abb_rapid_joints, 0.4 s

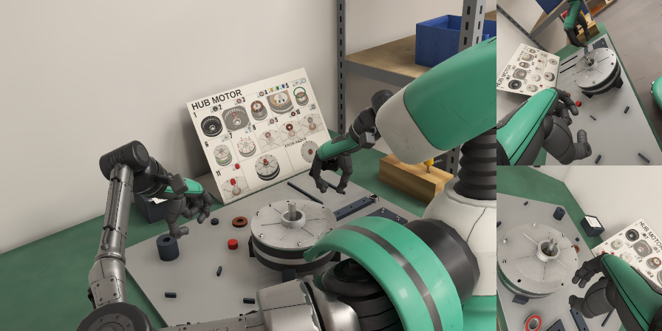R joints 95 61 -79 125 72 -64 34, 469 -108 156, 4 2 -100, 83 55 4, 19, tips 15 30 125, 24 64 125, 7 64 125, -10 40 66, -21 39 60. L joints 84 67 -60 100 111 -79 -39, 485 237 192, -1 0 -100, -31 95 0, 16, tips 17 -25 106, 17 -69 108, 6 -44 74, -10 -40 66, -21 -39 60. Torso joints 237. Base. Camera -269 554 742, 76 -46 -46, -56 -83 -9
T_ROB_R: MoveAbsJ [94.9,61.0,-79.5,125.2,72.3,-63.8,34.2], vmax, fine, tool0;
T_ROB_R: g_MoveTo 19.2;
T_ROB_R: Set_thumb [14.9,29.7,124.5];
T_ROB_R: Set_index [23.9,63.7,125.5];
T_ROB_R: Set_middle [6.7,64.0,125.3];
T_ROB_R: Set_ring [-9.5,40.3,65.8];
T_ROB_R: Set_little [-21.0,38.9,59.9];
T_ROB_L: MoveAbsJ [83.7,66.7,-59.7,100.1,111.4,-79.4,-38.9], vmax, fine, tool0;
T_ROB_L: g_MoveTo 15.9;
T_ROB_L: Set_thumb [17.2,-25.2,106.4];
T_ROB_L: Set_index [17.0,-68.6,107.7];
T_ROB_L: Set_middle [6.0,-43.6,73.9];
T_ROB_L: Set_ring [-9.6,-40.4,66.2];
T_ROB_L: Set_little [-21.1,-38.7,59.8];
Set_torso [237.0];
Set_base [0.0,0.0,0.0];

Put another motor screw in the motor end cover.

T_ROB_R: MoveAbsJ [86.7,82.3,-80.4,133.2,77.9,-52.5,16.2], vmax, fine, tool0;
T_ROB_R: g_MoveTo 19.3;
T_ROB_R: Set_thumb [14.9,30.5,124.4];
T_ROB_R: Set_index [23.9,63.6,125.5];
T_ROB_R: Set_middle [6.7,63.2,125.2];
T_ROB_R: Set_ring [-9.6,40.4,65.8];
T_ROB_R: Set_little [-20.8,38.8,59.9];
T_ROB_L: MoveAbsJ [83.7,66.7,-59.8,100.1,111.3,-79.4,-38.9], vmax, fine, tool0;
T_ROB_L: g_MoveTo 15.7;
T_ROB_L: Set_thumb [17.2,-24.9,106.5];
T_ROB_L: Set_index [16.8,-68.6,107.7];
T_ROB_L: Set_middle [6.0,-43.7,74.1];
T_ROB_L: Set_ring [-9.6,-40.5,66.2];
T_ROB_L: Set_little [-20.9,-38.7,60.0];
Set_base [0.0,0.1,0.0];
